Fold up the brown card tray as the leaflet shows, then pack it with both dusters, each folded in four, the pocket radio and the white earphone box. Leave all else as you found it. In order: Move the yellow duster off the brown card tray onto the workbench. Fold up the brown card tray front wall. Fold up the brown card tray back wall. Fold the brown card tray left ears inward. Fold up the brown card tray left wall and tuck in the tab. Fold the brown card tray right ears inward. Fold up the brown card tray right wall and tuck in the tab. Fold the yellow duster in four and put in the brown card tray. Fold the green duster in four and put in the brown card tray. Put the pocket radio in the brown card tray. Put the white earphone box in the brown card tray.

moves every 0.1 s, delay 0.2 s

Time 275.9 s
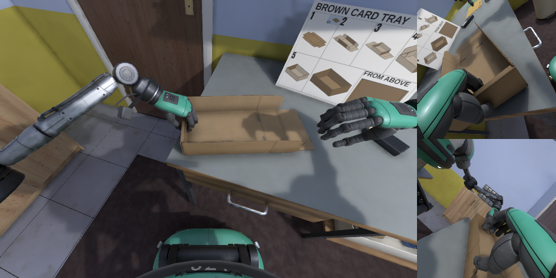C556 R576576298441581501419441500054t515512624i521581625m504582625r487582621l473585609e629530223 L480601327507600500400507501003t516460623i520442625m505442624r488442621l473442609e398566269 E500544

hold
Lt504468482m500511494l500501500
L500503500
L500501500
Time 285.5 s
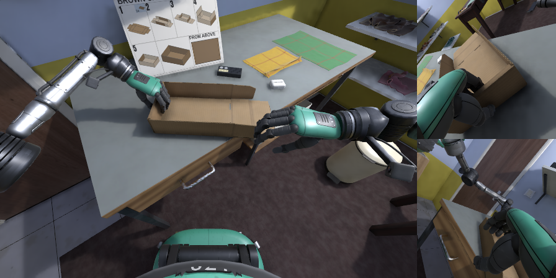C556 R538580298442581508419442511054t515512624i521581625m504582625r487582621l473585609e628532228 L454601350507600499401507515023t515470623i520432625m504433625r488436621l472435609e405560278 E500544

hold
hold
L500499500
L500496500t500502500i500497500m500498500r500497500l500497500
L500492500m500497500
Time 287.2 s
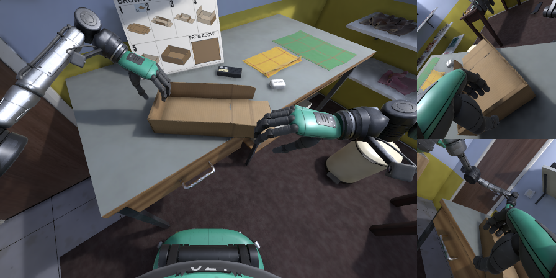C556 R538580298442581508419442511054t515512624i521581625m504582625r487582621l473585609e629532228 L456585350507600499401507513050t514486624i521421625m504421626r488420622l473418609e404555280 E500544

L515499498500497501500t500501500i500498500m500498500r500498500l500497500
L515500498500497501500t500507500i500493500m500493500r500494500l500496500
L515501498501497501500t500502500i500499500m500498500r500499500
L515501498501497501500t500507500i500493500m500493500r500493500l500494498
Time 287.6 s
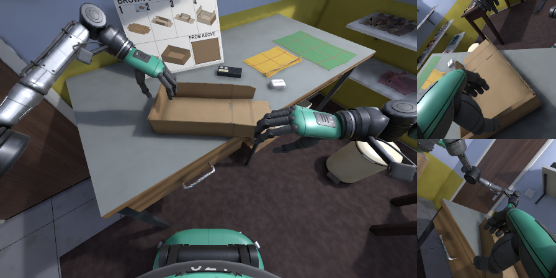C556 R538580298442581508419442511054t515512624i521581625m504582625r487582621l473585609e628532228 L462584349505600499401505509060t515491624i521416625m504416626r488415622l473413610e405555281 E500544

L515500498500497501500t500502500i500498500m500498500r500498500l500497499
R499502502 L515501498500498501500t500507500i500493500m500493500r500493500l500494498
R499503505 L514502499500498501500t500503500i500498500m500498500r500498500l499496499
R497504510500499500500 L512505499t500508500i500493500m500493500r500492500l499493497
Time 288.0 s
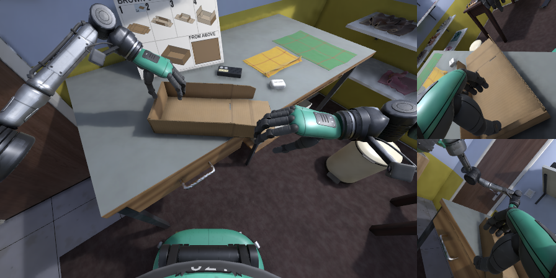C556 R538580298442581508419442511054t515512624i521581625m504582625r487582621l473585609e628533228 L468584348503600500400503505071t515496625i521410626m504410626r488410622l473410609e407556281 E500544

R495505514500497500500 L510507499500499500500t500503500i500497500m500497500r500497500l500497499
R493506519500496500500 L508510499t500507500i500493500m500492500r500492500l500494497e501500500
R492507522501496500500 L507512500t500503500i500497500m500496500r500497499l500497499
R492508523501496500500 L506513500t500506500i500495500m500494500r500494499l500495498
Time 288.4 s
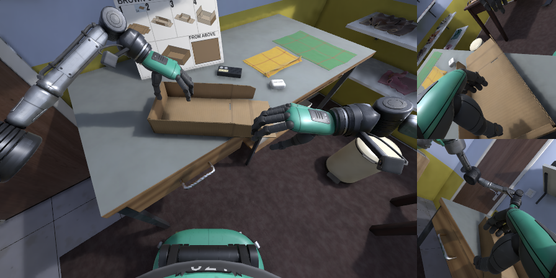C556 R537581303442581506419442509054t515512624i521581625m504582625r487582621l473585609e627536235 L473586348503600500400503503083t515502625i521404626m504404626r488404622l472403606e408557282 E500544

R493509522500496500500 L505514499i500497500
R494509519500497500500 L504516499t500505499i500496499m500495499r500495500l500496498
R495510514500498500500e493505518 L504519499t500503499m500498499r500498500l499498499
R497512509e495502513 L503522500t500503499i500497499m500497499r500497500l499497498
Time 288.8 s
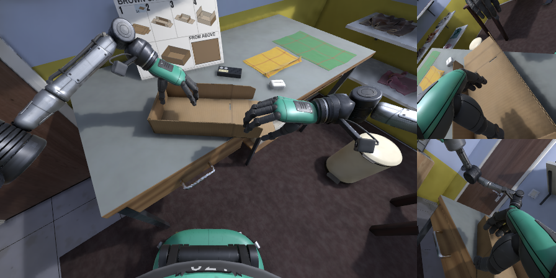C556 R534584312442581502419442504054t515512624i521581625m504582625r487582621l473585609e624541246 L475591348503600500400503503095t515508624i521398625m504398626r488397621l473399604e409559282 E500544

R499512505 L501523500t500501500
R500512502 L500524500t500502500m500498501r500498500l500498499
R499510500 L500521500i500498499m500499500
R500507499 L500518500
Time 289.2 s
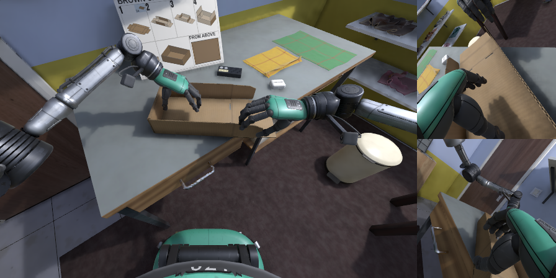C556 R533589315442581502419442503054t515512624i521581625m504582625r487582621l473585609e623542250 L476600347503600499400503503096t515512623i521396625m504395625r487394621l472399604e410562281 E500544

R500505500e499506499 L500514499
L500510500
R500502499500499500500 L500508500
L500507500
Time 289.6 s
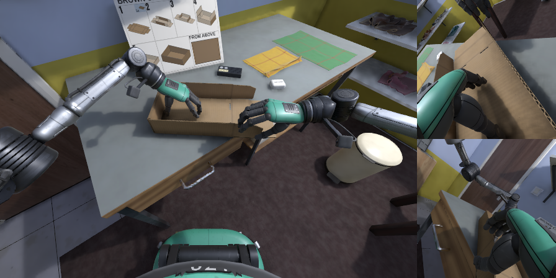C556 R533591316442581502419442503054t515512624i521581625m504582625r487582621l473585609e622544250 L476606348503600500400503503096t515512623i521398625m504394625r487393621l472396602e411564280 E500544

Lm500499501
L500507500i500495498
hold
Lt500498501
Li500496499
